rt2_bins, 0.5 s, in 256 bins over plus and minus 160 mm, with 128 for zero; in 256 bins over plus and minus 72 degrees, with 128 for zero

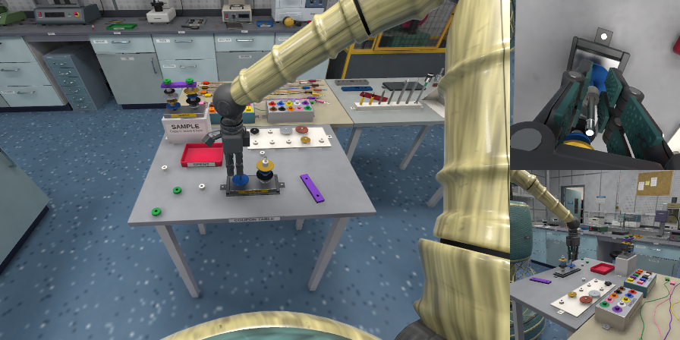R 676 -116 92, 0 0 -100, 97 -23 0, 18. Camera 130 -24 595, 70 -20 -68, -28 -96 0

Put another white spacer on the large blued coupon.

0 128 128 110 128 128 128 175
